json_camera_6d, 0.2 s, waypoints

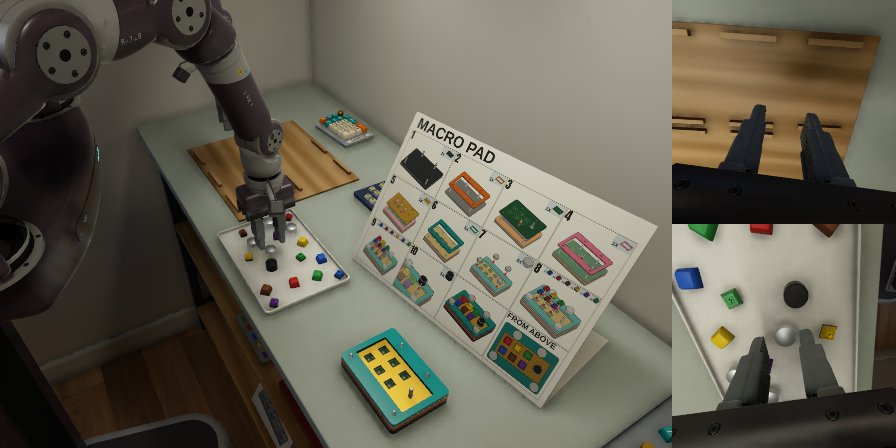R -127 27 993, 0 78 62, -86 32 -40, 31. L -253 -240 1201, 0 78 62, -41 -57 72, 36. Base. Camera 683, -1 -78 -63
{"right": {"position": [-0.127, 0.027, 0.993], "rotation": [0.506, 0.538, -0.674, -0.863, 0.315, -0.396], "gripper": 0.031}, "left": {"position": [-0.253, -0.240, 1.201], "rotation": [-0.913, 0.257, -0.318, -0.409, -0.565, 0.716], "gripper": 0.036}, "base": [0.000, 0.000, 0.000]}

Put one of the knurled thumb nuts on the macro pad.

{"right": {"position": [-0.128, 0.037, 0.997], "rotation": [0.507, 0.538, -0.673, -0.862, 0.316, -0.396], "gripper": 0.031}, "left": {"position": [-0.253, -0.240, 1.201], "rotation": [-0.913, 0.257, -0.318, -0.409, -0.566, 0.716], "gripper": 0.036}, "base": [0.000, 0.000, 0.000]}
